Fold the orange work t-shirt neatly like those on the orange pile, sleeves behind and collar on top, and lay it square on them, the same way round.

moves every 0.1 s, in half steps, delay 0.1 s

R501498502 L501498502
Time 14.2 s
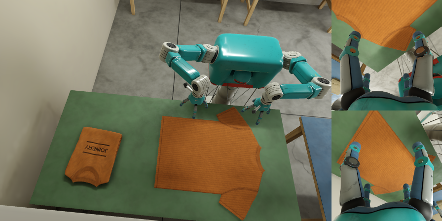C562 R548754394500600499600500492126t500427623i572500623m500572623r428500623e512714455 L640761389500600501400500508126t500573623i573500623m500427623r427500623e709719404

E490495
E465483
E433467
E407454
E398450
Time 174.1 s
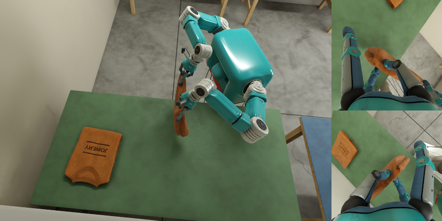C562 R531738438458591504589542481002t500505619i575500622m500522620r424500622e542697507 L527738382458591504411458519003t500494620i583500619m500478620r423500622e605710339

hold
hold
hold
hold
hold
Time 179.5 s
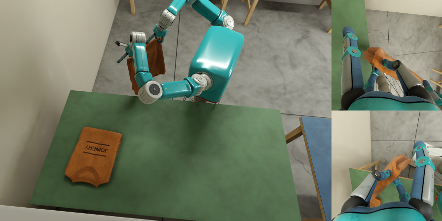C562 R488738513470591529557542429002t500506619i575500622m500522620r424500622e540697559 L450738472470591530443458570003t500494620i583500619m500478620r423500622e483710389

B566478523
L500496500 B570479523
B573481524
B575482524
B577483524
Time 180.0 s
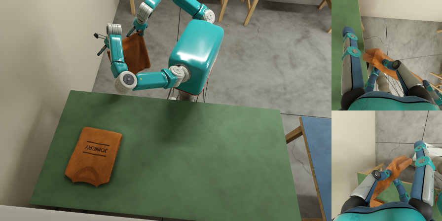C562 R455738528470591529557542429002t500506619i575500622m500522620r424500622e507697574 L417738487470591530443458570003t500494620i583500619m500478620r423500622e451710404

B578484524
B578486524
B576487525
B573488525
B571489525
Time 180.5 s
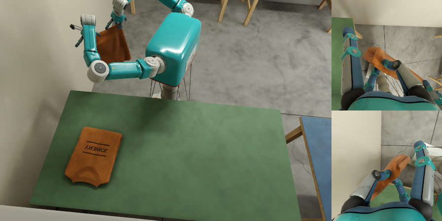C562 R420738544470591529557542429002t500506619i575500622m500522620r424500622e472697590 L382738503470591530443458570003t500494620i583500619m500478620r423500622e416710420

B568491525
B563492525
R503496497 B558493525
B552493525
B545494526
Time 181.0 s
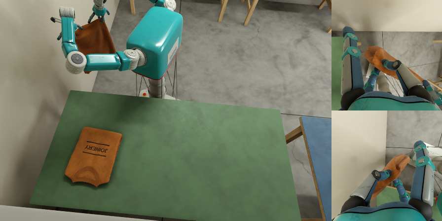C562 R392738557470591529557542429002t500506619i575500622m500522620r424500622e444697603 L354738516470591530443458570003t500494620i583500619m500478620r423500622e388710433

B538495526
B531495526
L505496496 B524496524
B516496522
hold
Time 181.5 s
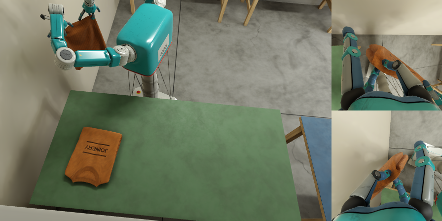C562 R378738560469591528559542431002t500506619i575500622m500522620r424500622e429697608 L341738519469591529441458569003t500494620i583500619m500478620r423500622e378710436

hold
R506496500 L506494500
hold
hold
hold
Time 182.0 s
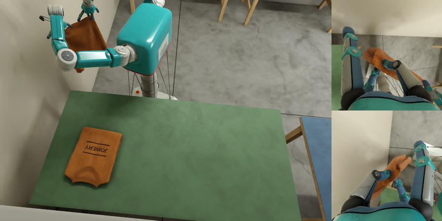C562 R377738559469591528560542432002t500506619i575500622m500522620r424500622e427697608 L341738517469591528440458568003t500494620i583500619m500478620r423500622e379710435

hold
L504496498
hold
hold
B500500500
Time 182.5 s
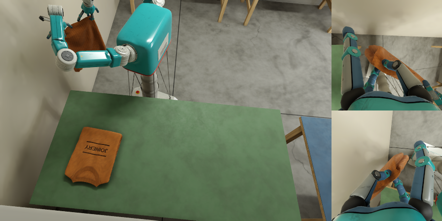C562 R378738559469591528560542432002t500506619i575500622m500522620r424500622e427697608 L341738517469591529440458568003t500494620i583500619m500478620r423500622e379710435

hold
hold
hold
hold
hold
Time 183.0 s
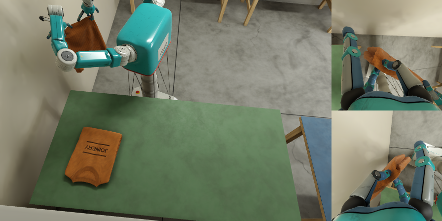C562 R378738559469591528560542432002t500506619i575500622m500522620r424500622e427697608 L341738517469591529440458568003t500494620i583500619m500478620r423500622e379710435

hold
hold
B501500502
B502500507
B503500514
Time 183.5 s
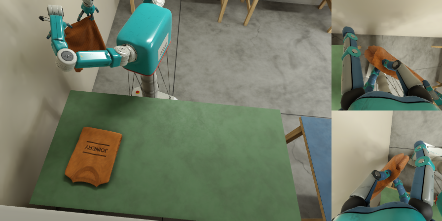C562 R377738559469591528561542432002t500506619i575500622m500522620r424500622e427697608 L341738516468591528439458567003t500494620i583500619m500478620r423500622e379710435

B504500521
B505501527
R503496497 L503496497 B507502533
B508503538
B510504543
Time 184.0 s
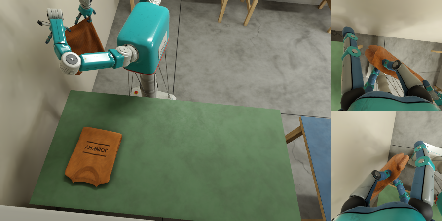C562 R373738550466591524567542439002t500506619i575500622m500522620r424500622e416697604 L341738504465590525433458561003t500494620i583500619m500478620r423500622e387710427

B511506547
B512507549
B513509550
R500498498 B514511550
B515513551
